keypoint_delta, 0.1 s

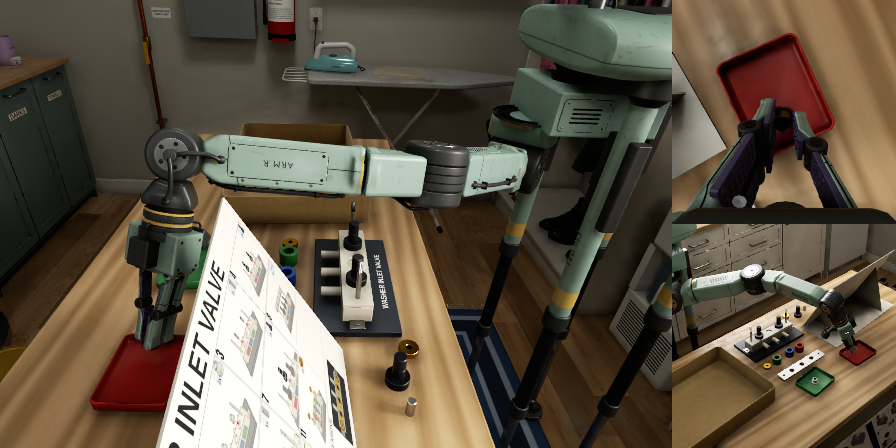R -238 449 438, -17 91 -37, -91 0 41, 16. Base. Camera 1383, 2 52 85, 100 -4 0

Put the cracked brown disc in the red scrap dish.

R500517499495500503507500498
